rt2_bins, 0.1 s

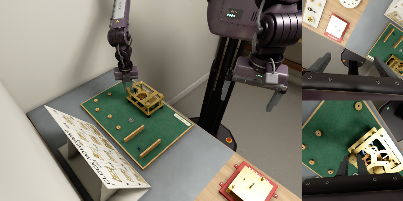R 331 -442 116, 0 0 -100, -49 87 0, 20. L 540 62 407, 0 0 -100, 0 -100 0, 110. Base. Camera 999 -26 811, -64 -28 -71, -38 92 -2

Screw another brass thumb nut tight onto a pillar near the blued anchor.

0 128 128 128 128 129 85 255 128 128 128 128 128 128 0 128 128 128
